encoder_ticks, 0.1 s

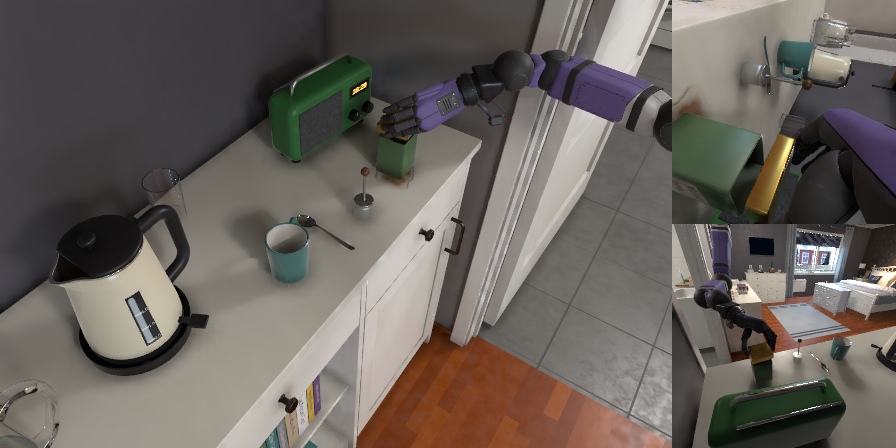R joints 14 29 66 -55 -29 -64, 680 44 126, 84 -5 -55, 6 100 -1, 69, tips 15 4 123, 21 89 123, 4 88 123, -12 82 120, -28 84 106. Torso joints 566. Base. Camera 253 877 800, 40 -56 -73, -82 -58 0
2205,2380,2796,1427,1718,1316,69,15,4,123,21,89,123,4,88,123,-12,82,120,-28,84,106,566,0,0,2048

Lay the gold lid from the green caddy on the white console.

2206,2381,2808,1420,1712,1327,54,15,8,123,21,83,124,4,88,123,-12,82,120,-28,84,106,566,0,0,2048
